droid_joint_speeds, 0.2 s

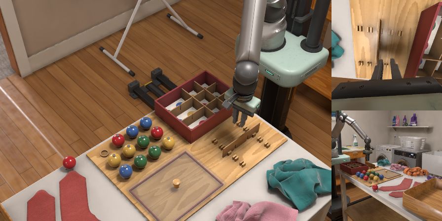R joints -18 31 15 108 -11 43 28, 465 247 99, 0 0 -100, 20 -98 0, 18. Torso joints 503. Base. Camera 1362 920 1275, -45 -53 -72, -76 65 -1

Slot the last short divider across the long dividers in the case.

[-0.28, 0.07, -0.14, -0.13, 0.10, 0.03, 0.66, 0.84, 0.000, 0.000, 0.000, 0.00]
